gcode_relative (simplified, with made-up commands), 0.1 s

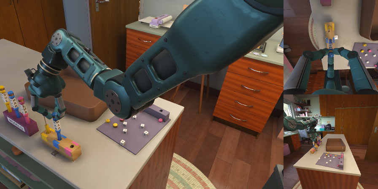R 550 -187 165, -1 0 -100, -74 -67 1, 12, tips 0 -14 152, 13 7 152, -13 7 151. Base. Camera 158 244 614, 20 -80 -56, -96 -28 6

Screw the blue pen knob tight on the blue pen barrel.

G91 G1 X0.0 Y0.0 Z0.0 A0.1 B0.2 C-10.8 S0.3
